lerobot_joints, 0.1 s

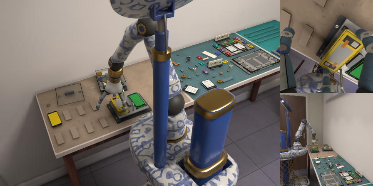R joints -4 17 10 131 14 30 99, 394 119 74, 3 18 -98, -13 -98 -18, 140, tips 0 -82 147, 66 38 146, -66 38 146. Torso joints 550. Base. Camera -598 571 1046, 65 -41 -64, -56 -83 -4
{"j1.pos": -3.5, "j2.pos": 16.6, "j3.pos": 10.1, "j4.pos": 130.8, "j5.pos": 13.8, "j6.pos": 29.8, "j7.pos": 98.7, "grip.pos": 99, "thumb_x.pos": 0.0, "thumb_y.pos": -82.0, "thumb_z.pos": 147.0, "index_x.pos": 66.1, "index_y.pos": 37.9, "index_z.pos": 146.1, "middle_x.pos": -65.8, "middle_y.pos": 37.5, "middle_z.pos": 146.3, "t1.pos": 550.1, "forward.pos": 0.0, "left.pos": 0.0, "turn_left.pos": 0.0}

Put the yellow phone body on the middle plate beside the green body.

{"j1.pos": -4.0, "j2.pos": 17.1, "j3.pos": 9.8, "j4.pos": 130.7, "j5.pos": 13.3, "j6.pos": 29.4, "j7.pos": 99.1, "grip.pos": 88, "thumb_x.pos": 0.0, "thumb_y.pos": -82.7, "thumb_z.pos": 147.0, "index_x.pos": 52.5, "index_y.pos": 35.7, "index_z.pos": 148.8, "middle_x.pos": -53.2, "middle_y.pos": 35.4, "middle_z.pos": 149.0, "t1.pos": 550.1, "forward.pos": 0.0, "left.pos": 0.0, "turn_left.pos": 0.0}
